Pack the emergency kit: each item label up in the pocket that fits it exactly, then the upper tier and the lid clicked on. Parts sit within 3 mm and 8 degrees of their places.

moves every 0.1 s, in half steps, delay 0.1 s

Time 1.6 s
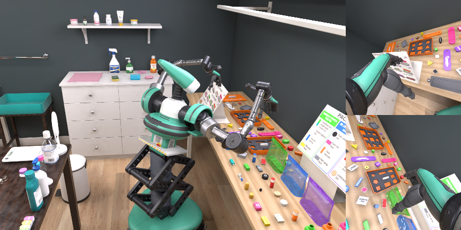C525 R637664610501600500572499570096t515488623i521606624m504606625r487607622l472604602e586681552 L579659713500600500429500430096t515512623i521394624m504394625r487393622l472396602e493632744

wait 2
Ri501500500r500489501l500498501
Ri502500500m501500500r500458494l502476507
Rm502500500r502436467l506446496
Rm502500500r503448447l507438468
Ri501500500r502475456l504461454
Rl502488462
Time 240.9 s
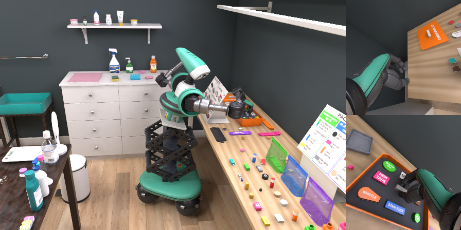C525 R654725751502600499598498518008t514536624i523559625m506559625r490543556l478541551e608683663 L565691883500600500413500450022t515471625i524435626m507434625r490460566l479461559e480692849

hold
R498504500
R498508500
R498514500
R500522500
R500526500t502527488m499486493
R500530498498500501500t504529487i498486495
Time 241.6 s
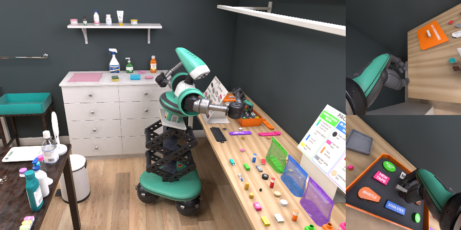C525 R654725751503600500598497518008t514536624i523559625m506559625r490543556l478541551e608683663 L564690883500600500413500450022t515471625i524435626m507434625r490460566l479461559e480692849

R500532498
R500532498t505530486i498485494
Rt504529486
hold
R500528500t504529487i498486494
R500522500t504530486i498485494m499485493
R500514500t505531485
R500504500
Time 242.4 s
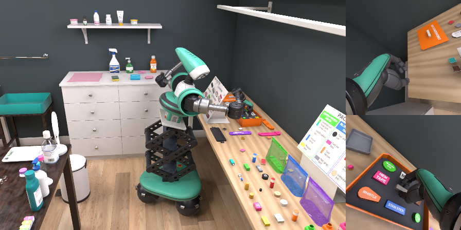C525 R654726751503600499598497518008t515536623i524559625m507559625r490543556l478541551e608683664 L564691883500600500413500450022t515471625i524435626m507434625r490460566l479461559e480692849

R500498500
R500492500
R500488500t503530486
R500488502
R500488502t503528487i497486494m498486493
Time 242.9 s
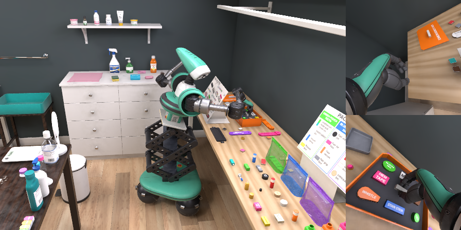C525 R654725751502600498598498518008t516536624i524559625m507559625r490543556l478541551e608683664 L565691883500600500413500450022t515471625i524435626m507434625r490460566l479461559e480692849

Rt503527488i497487495m498487493
Rt502526489m499487494
hold
hold
Ri498487495
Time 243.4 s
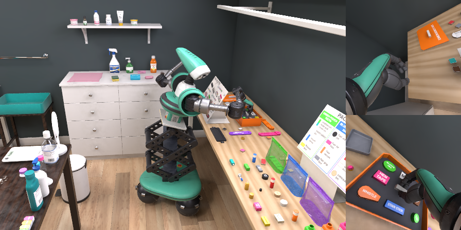C525 R654724751502600498598498518008t515536624i524559625m507559625r490543556l478541551e608683664 L565690883500600500413500450022t515471625i524435626m507434625r490460566l479461559e480692849

Rt502525490i498488496m498488494
Rt502524490
Rt502522491i498489496
R498498500t502521492i498490496m499489495
R498500500t501520492
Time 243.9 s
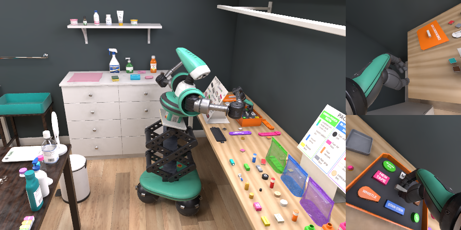C525 R654724751502600498598498518009t515536624i524559625m506560625r490543556l478541551e608683664 L565691883500600500413500450022t515471625i524435626m507434625r490460566l479461559e480692849

R498502500m500490495
R498502500
Rt502523491i498489496m500489495
R498500500t502524490i498488496m500488494
hold
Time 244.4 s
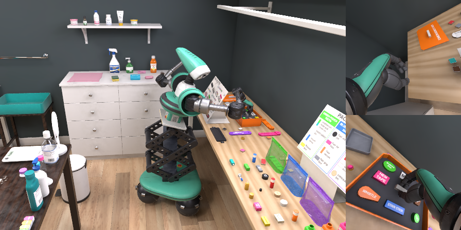C525 R654725751503600499598498518009t515536624i523559625m507559625r490543556l478541551e608683664 L565691883500600500413500450022t515471625i524435626m507434625r490460566l479461559e480692849

Rm499488494
Rt501523490
R498500500t500514495i499493498m499493497
Rt500502500i500499500m501499500
Rt500499500i500501500m501501500
Rt500498500i500501500m501501500
Ri500502499m500502499
Rt500498500i500502500m500502500
Rt500493500i500507500m500507500r500498502l500499501
R500500500t500491500i500506500m500505500r500499504l501497503
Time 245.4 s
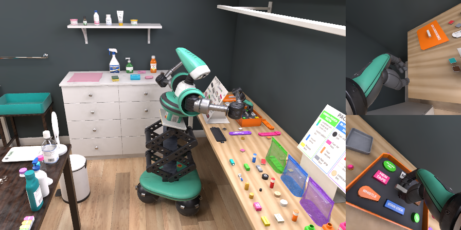C525 R654725751502600498598498518015t515533624i523563625m507563625r490543556l478541551e608683664 L565691883500600500413500450022t515471625i524435626m507434625r490460566l479461559e480692849

Rt500491500i500503500m499504500r500497505l501498505
Rt500494500r500499506l500499503
R500492500t500496500m499500500r500500504l500500502
R500474500r500500504l500500502e500482500
R500458492t500501501r500500502
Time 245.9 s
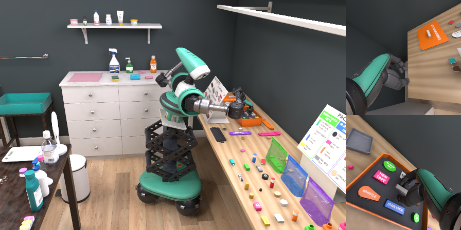C525 R654725751502600498598498518029t515523624i523567626m506568625r490541563l478539556e608683664 L565691883500600500413500450022t515471625i524435626m507434625r490460566l479461559e480692849

R502452474500502500500t500503501r500500502
R505456444t500503500l501500502
R510462408500504500500r500500501
R512470380502506500500e459490404
R512478365501506502500l500500501e447492397
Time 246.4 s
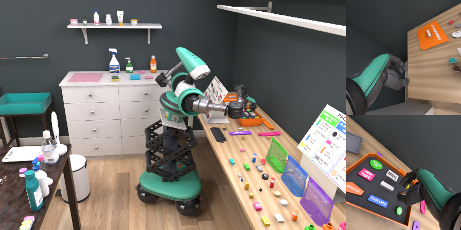C525 R655714738503600498599498516026t515526624i523567626m506568625r490541566l479539559e605679655 L565691883500600500413500450022t515471625i524435626m507434625r490460566l479461559e480692849

R513480361500506502500e438496399
R511482359500506502500e432498408
R509484358500506502500e426500414
R505480359500506502500e422498424
R492480362500506502500e416494430
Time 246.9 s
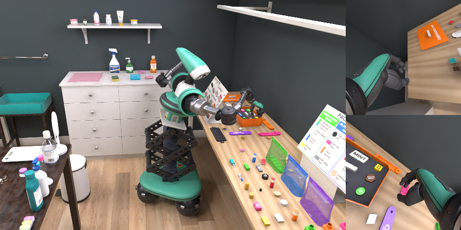C525 R658709702502600499599498510026t515526624i523567626m506568625r490540566l479539559e590678631 L565691883500600500413500450022t515471625i524435626m507434625r490460566l479461559e480692849

R473474366500506500500
R453472371502506500500
R439468376501506502500
R432468379500506502500
R430466382500504502500
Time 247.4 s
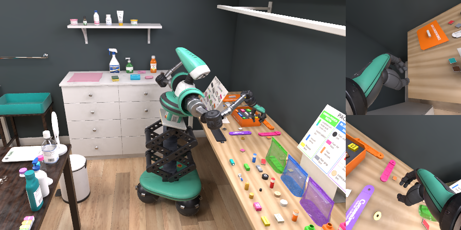C525 R649703669501600500600499505026t515526624i523567626m506568625r490540566l479539559e564677614 L565691883500600500413500450022t515471625i524435626m507434625r490460566l479461559e480692849

R428468382500504502500
R428466382500504502500
R431468387500504502500e398510496
R436470396501504502500
R444476408501504502500
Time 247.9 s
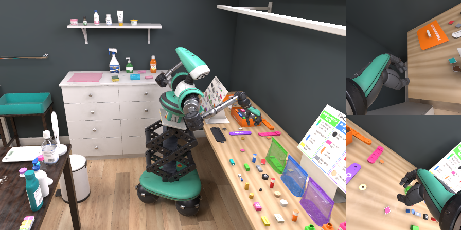C525 R632695642501600499600499502026t515526624i523567626m506568625r490540566l479539559e535677609 L565691883500600500413500450022t515471625i524435626m507434625r490460566l479461559e480692849

R453478423500504502500
R465482440
R475488459500502502500
R486494474
hold
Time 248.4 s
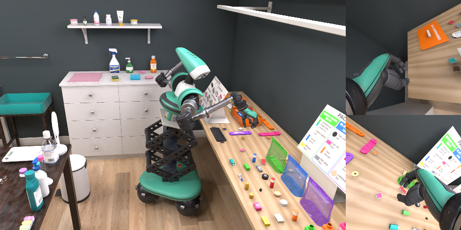C525 R621690624500600500600500499026t515526624i523567626m506568625r490540566l479539559e522679610 L565691883500600500413500450022t515471625i524435626m507434625r490460566l479461559e480692849

R499498498
hold
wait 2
B500500503
B500500511
B500500521
